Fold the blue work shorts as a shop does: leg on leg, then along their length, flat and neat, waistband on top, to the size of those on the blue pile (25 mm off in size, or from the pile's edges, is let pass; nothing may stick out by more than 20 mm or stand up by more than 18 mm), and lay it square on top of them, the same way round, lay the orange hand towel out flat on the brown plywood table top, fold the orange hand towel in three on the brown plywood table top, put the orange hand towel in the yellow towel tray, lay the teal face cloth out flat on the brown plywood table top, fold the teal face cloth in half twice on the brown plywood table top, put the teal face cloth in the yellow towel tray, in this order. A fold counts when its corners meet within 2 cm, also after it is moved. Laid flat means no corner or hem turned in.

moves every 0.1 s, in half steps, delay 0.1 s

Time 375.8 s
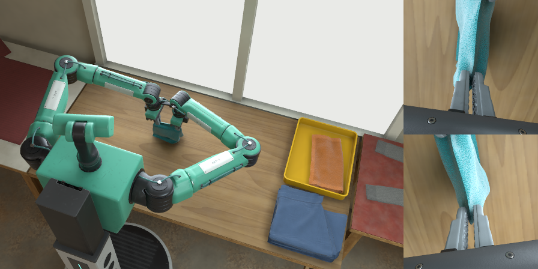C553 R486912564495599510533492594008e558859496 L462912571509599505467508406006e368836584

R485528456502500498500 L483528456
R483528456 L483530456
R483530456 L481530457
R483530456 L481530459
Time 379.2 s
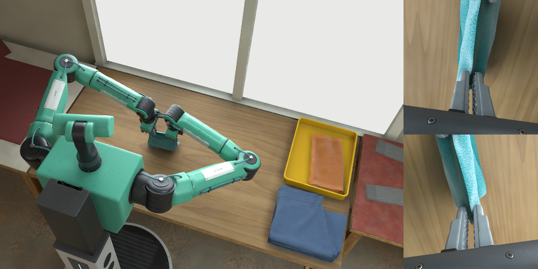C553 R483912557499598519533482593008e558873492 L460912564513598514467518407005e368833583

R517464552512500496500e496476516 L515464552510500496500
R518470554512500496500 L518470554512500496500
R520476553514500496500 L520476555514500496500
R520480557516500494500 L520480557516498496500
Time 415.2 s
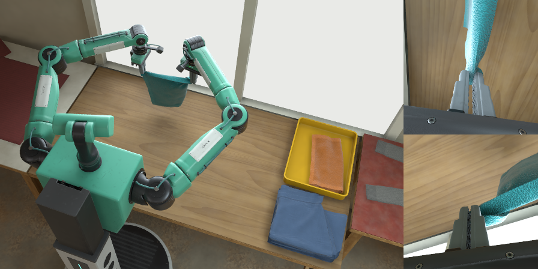C553 R503861594500600499416501554002e543824511 L445866614500600500467500406006e357820581

R498498498500536500500
R498498498500536498500
R498498498500536498500
R498498498500534500500 L498496496
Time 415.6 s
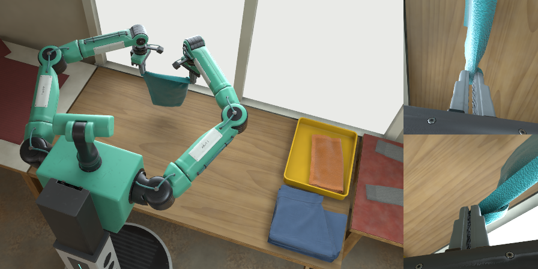C553 R502861594500600499433501574002e543824511 L445866614500600500467500406006e357820581

R498498498500536500500 L498496496500502502500
R500498498500536498500 L498498498
R500498498500536498500
R500496498502536498500
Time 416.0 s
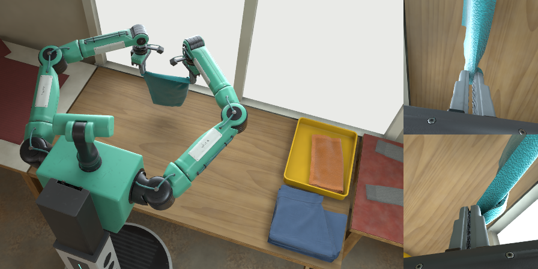C553 R502861594500600499454501589002e542823511 L445866613500600499466499406006e358820581

R500496498500536498500
R500496498500536498500
R500498498500536500500
R500498498500536500500 L496498498
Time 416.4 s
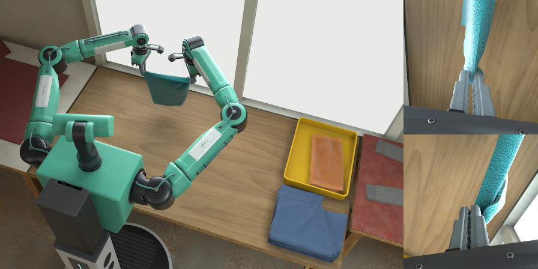C553 R501861594500600500478500597002e542823511 L445866613500600499466500406006e358820581

R502498498500538498500
R502498498500536498500 L496498498
R500498496500536498500 L496498498
R500498496500536498500
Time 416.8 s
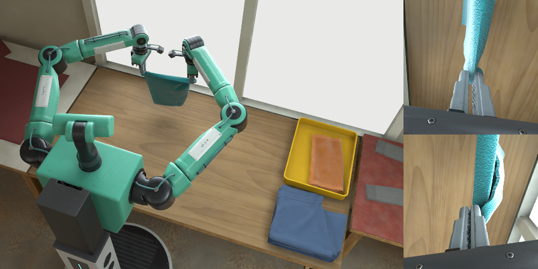C553 R501861594499600500504500600002e542822511 L445866613500600499466500406006e358820581

R502496498500538498500
R502496498500536498500
R502498498500530498500e494492502
R504498498500524498500
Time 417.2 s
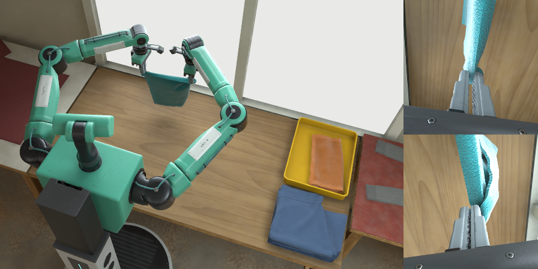C553 R501861594499600500528500596002e542821511 L445866613500600499466500406006e358820581

R504498496500518498500
R504496496500512498500 L496498500502500502500
hold
L494498498
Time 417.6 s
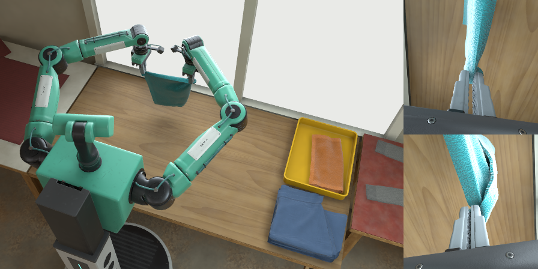C553 R501861594499600501536500593002e542820510 L445866613500600500466500406006e358820581

hold
hold
hold
hold
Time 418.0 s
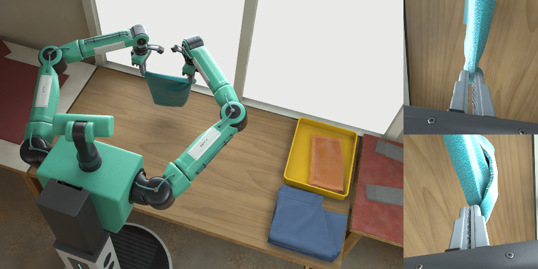C553 R501861594499600501536500593002e542820510 L445866613500600500466500406006e358820581

hold
hold
hold
hold
hold
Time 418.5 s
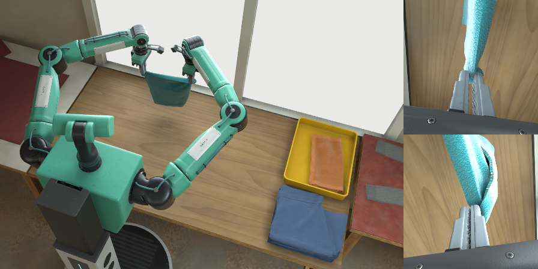C553 R501861594499600501536500593002e542820510 L445866613500600500466500406006e358820581

hold
hold
R504498498498498498500
R502498498498494498500
R502498496500486496500
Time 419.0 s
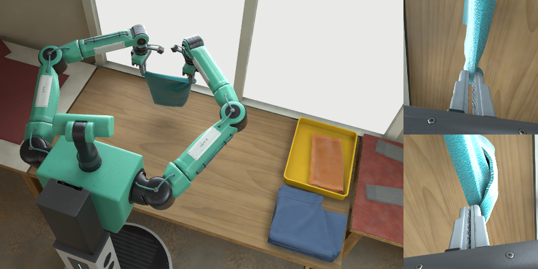C553 R501861594499600500534501594002e541820511 L445866613500600500466500406006e358820581

R502498496502480496500 L494500498
R500498494500472498500
R500498494500466498500 L496500496
R498498494500462498500 L496500494e504494498
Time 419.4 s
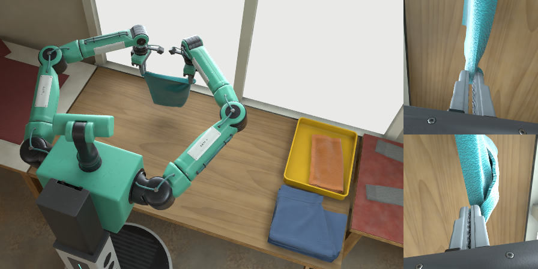C553 R500861594500600500516500599002e542821511 L445866613500600500466500406006e358820581

R498498494500462498500 L494500494
R496498494500462498500 L494498494
R496500492500462500500 L496498492500498500500
R496500492500460500500 L496498492
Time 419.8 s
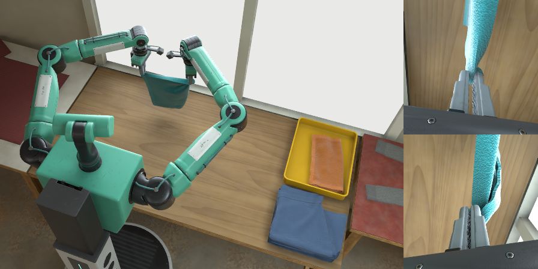C553 R499861593500600500488500599002e542822511 L445866612500600500467500406006e357819581

R496500492500460500500 L496498490
R494498490502462500500 L496498490
R494498490502462500500 L496498490
R494498490500462498500 L496498490
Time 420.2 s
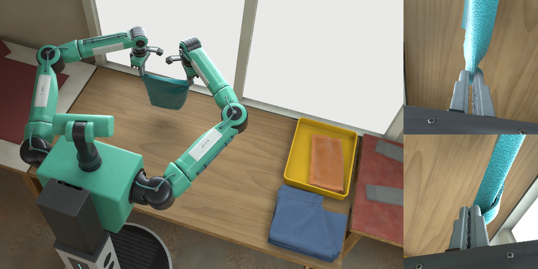C553 R499861592500600501461499592002e543823510 L444866610500600500467500406006e356819581

R494500490500462498500 L496498490
R494500490500462500500 L496498488
R494498490500462500500 L496498488
R494498490500464500500 L496498488
